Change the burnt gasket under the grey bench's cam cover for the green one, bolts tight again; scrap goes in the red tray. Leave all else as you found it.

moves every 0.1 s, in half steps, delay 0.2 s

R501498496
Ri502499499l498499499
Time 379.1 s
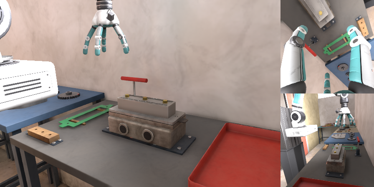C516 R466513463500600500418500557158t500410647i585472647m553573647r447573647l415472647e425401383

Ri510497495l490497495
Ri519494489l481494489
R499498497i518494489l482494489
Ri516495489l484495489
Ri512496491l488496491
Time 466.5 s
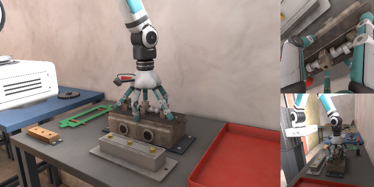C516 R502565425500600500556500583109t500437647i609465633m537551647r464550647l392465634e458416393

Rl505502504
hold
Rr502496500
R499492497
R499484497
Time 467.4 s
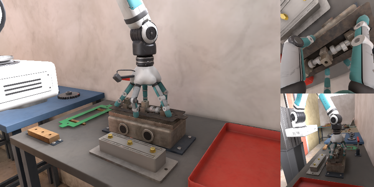C516 R502561425500600500556500583108t500437647i606466636m536550647r465549647l398467638e456414391

R517446482500516500500
R537456466499530502500
R560474449499548502500
R575492437500560500500
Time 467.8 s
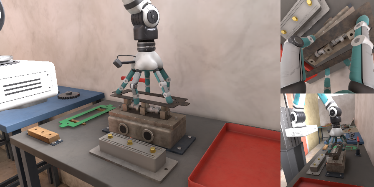C516 R504549422500600500563499578108t500437647i605466636m536550647r465549647l398467638e450409386

R581500431500564500500
R581502431500566500500
R579500432498566499500
R577500431498564499500
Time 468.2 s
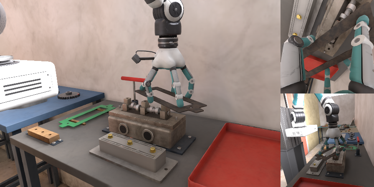C516 R521547409499600501591500542108t500437647i605466636m536550647r465549647l398467638e456410380

R579500432501564498500
R579500432501566498500i501500499m500497500r500497500
R579504432498564499500
R578510434498560499500
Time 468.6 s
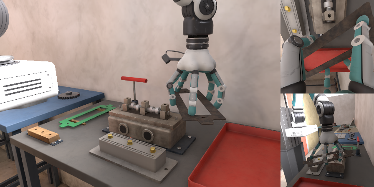C516 R539548394500600501600501493108t500437647i605466636m536550647r465549647l398467638e465415375

R570524438498552499500
R561538445501540498500
R552556454501524498500
R542570464499512497500
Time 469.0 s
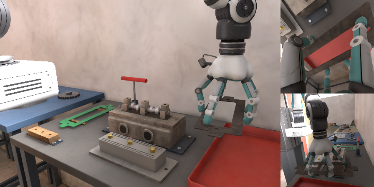C516 R556552380499600500587501451108t500436647i603467638m536550647r464549647l398467638e476424370

R533576471499504497500
R526576475
R516572484
R507564492
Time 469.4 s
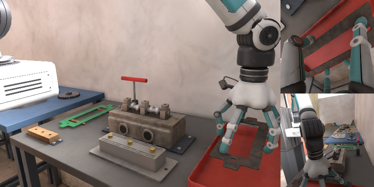C516 R565568372499600500583501444108t500436647i603467638m536550647r464549647l398467638e487437366

R501548496
R498532499
R496514501
hold
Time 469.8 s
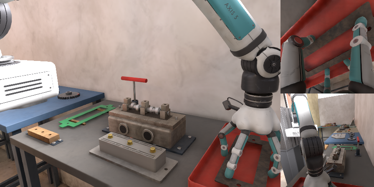C516 R567582371500600500583500444108t500436647i603467638m536550647r464549647l398467638e494448365

R498496499
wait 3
R497496501
R496496501
R496496501
hold
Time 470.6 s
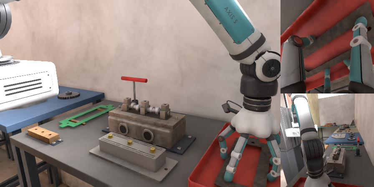C516 R567583371500600500583500444108t500436647i603467638m536550647r464549647l398467638e494449366

hold
R498494499t500503500i502499498m500498500r500498500
R498482499t500501500i501500499m500499500r500499500
R498452499t500499500i501500500m500501500r500501500
R496422499m501501500
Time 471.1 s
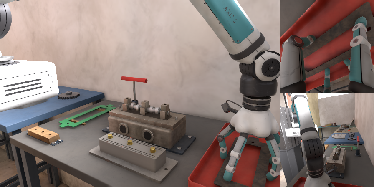C516 R567582371500600500583500444108t500436647i602467638m536550647r464549647l398467638e494448366

R496400499t500499500m501501500r499501500
R496390501t500498500i504499497m502503500r497504500l497499498
R492386506t500495500i506498495m504505500r495506500l493498495
R480388514t500496500i507497494l491497493
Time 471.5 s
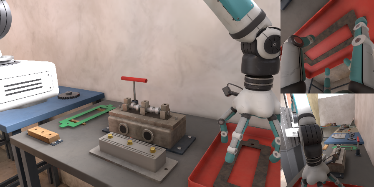C516 R567568371500600500583500444110t500435647i603467638m537550647r464550647l398467638e489439365

R456404536i506497494l493497494
R430424556i505498496l495498496
R409454572
R399480579
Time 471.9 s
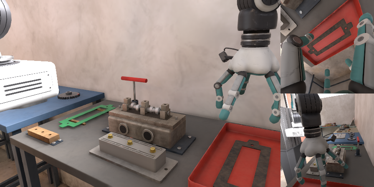C516 R562544375501600500583500444121t500431647i610464632m540555647r460555647l390465632e477424366

R393496584i501500499l498499498
R393498584
R393498584
R395498584l499500499
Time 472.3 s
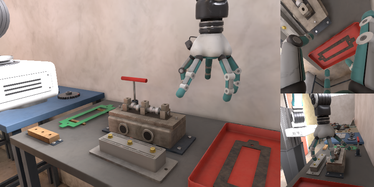C516 R541538392501600500583499444122t500431647i612464630m541555647r460555647l389464631e462413372

R395498584
R395498584
R395498584
R395498582
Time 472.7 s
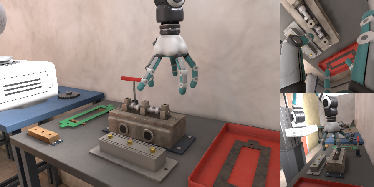C516 R517538411501600500583499444122t500431647i612464629m541555647r460555647l388464630e450407378

R395498582
R395500584
R395498584
R395498584
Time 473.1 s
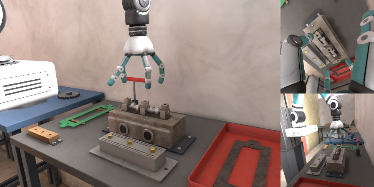C516 R494538430501600500583499444122t500431647i613464629m541555647r460555647l389464631e439404382

R397498585
R397498585
R397498585
R397502583
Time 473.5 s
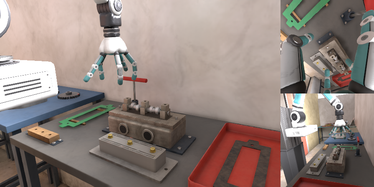C516 R471538448501600500583499444122t500431647i613464629m541555647r460555647l389464631e431403388

R402516580
R411536573
R437568554
R463594534
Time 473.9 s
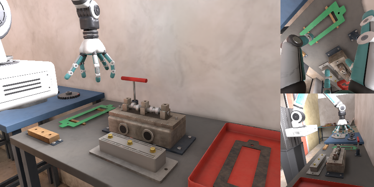C516 R448540467501600500583499444122t500431647i613464629m541555647r460555647l389464631e425406397

R484598516
R497584503
R503550497
hold
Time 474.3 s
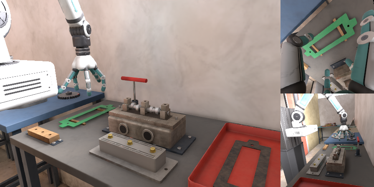C516 R438558475501600499583499444122t500431647i613464629m541555647r460555647l389464631e425415413

hold
hold
hold
hold
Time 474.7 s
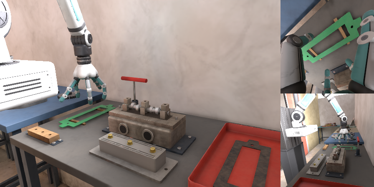C516 R438564475500600500583500444122t500431647i613464629m541555647r460555647l389464631e426418417

hold
R503500497
hold
hold
hold
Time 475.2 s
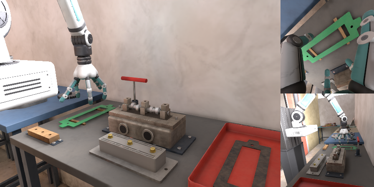C516 R438564475500600500583500444122t500431647i613464629m541555647r460555647l389464631e426419417

R501528498
R500560500
R500574500
R500568500
R499552496
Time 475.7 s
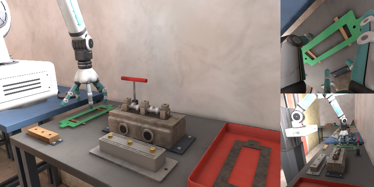C516 R438571475500600500583500444122t500431647i613464629m541555647r460555647l389464631e427423421

R499534496
R501516498
hold
hold
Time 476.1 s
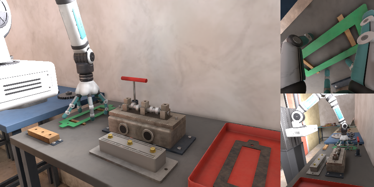C516 R438584475500600500583500444122t500431647i613464629m541555647r460555647l389464631e428431428

hold
Rt500504500m498498500r502498500
Rt500505500m497497500r503497500
hold
Rt500503500m497497500r502496500
Rm498497500r502496500
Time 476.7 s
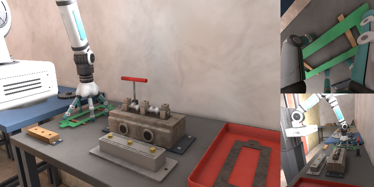C516 R438584476500600500583500444117t500434647i613464629m539554647r461554647l389464631e428431429

Rm498497500r502497500
Rt500502500
Rt500499500m500499500
Rt500502500i497501503m499498500r502497500l501500500
Ri495502505l502501502
Rt500504500i494502505m498497500r502497500l503501502
Ri495502504l502501501
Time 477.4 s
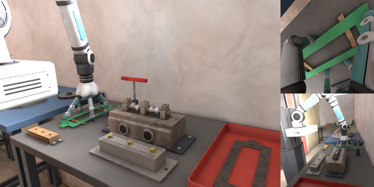C516 R438584476500600500583500444110t500436647i612464630m537551647r464550647l389464631e428431429

Rl501500501
Rt500504500i495501503m498497500r502497500l505502504
Ri495501503
R501490498l502501502
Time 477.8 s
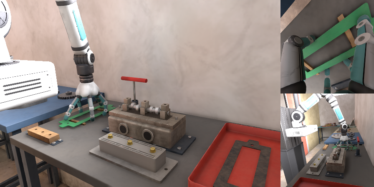C516 R438584476500600500583500444108t500436647i606466635m536550647r464550647l393465634e428431429

R501476498l501500501
R499452496
R499426496l498499498
R501412498
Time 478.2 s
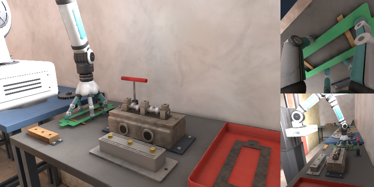C516 R438582476500600500583500444108t500437647i601467638m536550647r464549647l396466637e428430427

R501410498
R501410498
R501410498
R506410494500496500500
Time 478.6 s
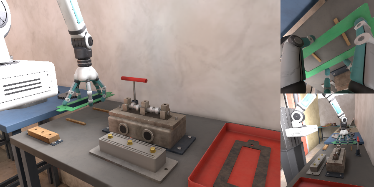C516 R438562476500600501583500444108t500436647i601467638m536550647r464549647l397467638e425416414

R515410486500488500500
R536426470499474502500
R560452449497454501500
R577476436498440499500
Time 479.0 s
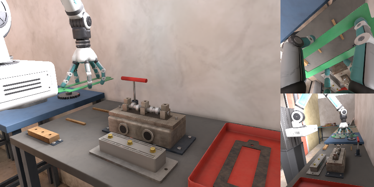C516 R440545474500600501585500448108t500436647i601467638m536550647r464549647l397467638e424409404

R585492432500434500500m499496500r501497500
R586498428500432500500
R586500428501430498500
R586500428501430498500
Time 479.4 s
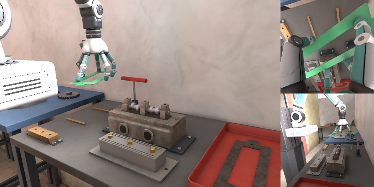C516 R455538462499600500599501487108t500436647i601467638m536550647r464549647l397467638e428405394

R586500428499430497500
R586500428499430497500
R586502428498430499500
R586506430498436499500
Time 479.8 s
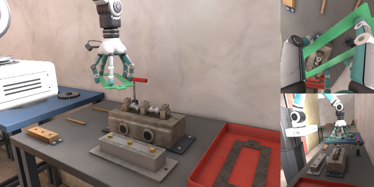C516 R474539447500600501592500539108t500436647i601467638m536549647r464549647l397467638e433404388

R580516435501444498500
R568532445501460498500
R553548457499480497500
R535556472
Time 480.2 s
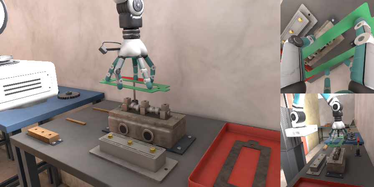C516 R493541432499600501563500577108t500436647i601467638m536549647r464549647l397467638e441405384

R516556484
R505554493
R501552498
R498538499
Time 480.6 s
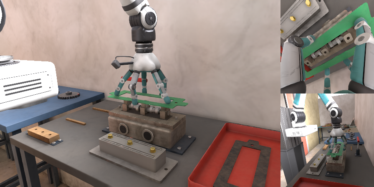C516 R501553425500600500556500583108t500436647i601467638m536549647r464549647l397467638e451410387

R498516499
hold
hold
hold
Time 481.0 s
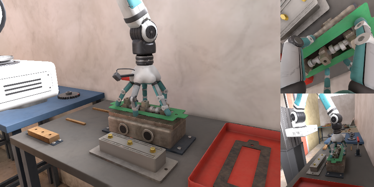C516 R501561425500600500556500583108t500436647i601467638m536549647r464549647l397467638e455414391

hold
R499498497r500496500
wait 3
R500504500
R500512500
R500514500
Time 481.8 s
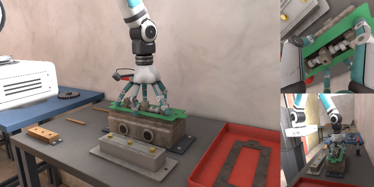C516 R501561425500600500556500583108t500436647i601467638m536549647r464549647l397467638e455414391

R501512498
R501508498
hold
hold
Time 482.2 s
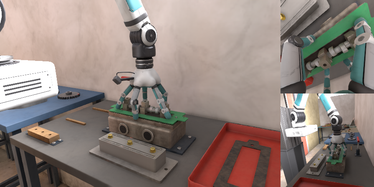C516 R501564425501600500556500583108t500436647i601467638m536549647r464549647l396465637e457415392

hold
Rt500502500m500499500r501499500l500501500
Rt500499500m500500501r500499500l499500500
Rm500501500r499500500
Rm500501500r499501500
Rt500499500m501501500r499501500l498500499
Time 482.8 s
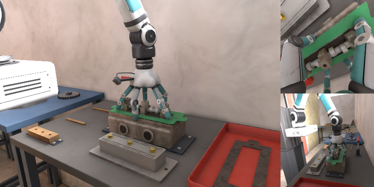C516 R501564425501600500556500583109t500435647i601467638m536550647r464549647l396464636e457416393

Rr499502500l497499497
Rt500495500i501500500m504504500r497504500l498500499
Rt500495500i504499497m504506500r496506500l498500499
Rt500497500i506498496m504505499l498501498
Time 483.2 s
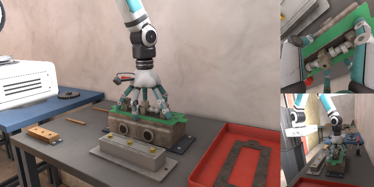C516 R501564425500600500556500583112t500434647i601467638m537551647r463550647l393464634e457416393

Ri509497493m502503499r498504500l495500496
Rl496500497
Ri505499496l496500496
R498492499l496499496
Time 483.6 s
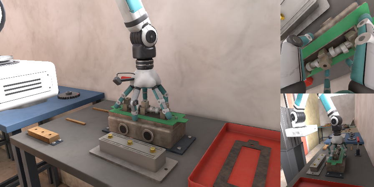C516 R501564425500600500556500583123t500430647i609464632m541556647r459556647l392464634e457416392

R498480499i501500499l498499498
R499460497l497499497
R499440497l496499496
R497430490i502499498
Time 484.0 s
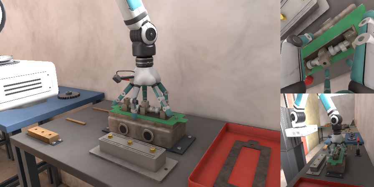C516 R501562425500600500556500583123t500430647i612464630m541556647r459557647l390464632e456415392

R491430476i503499497
R484446454l497499497
R477472433
R472492421
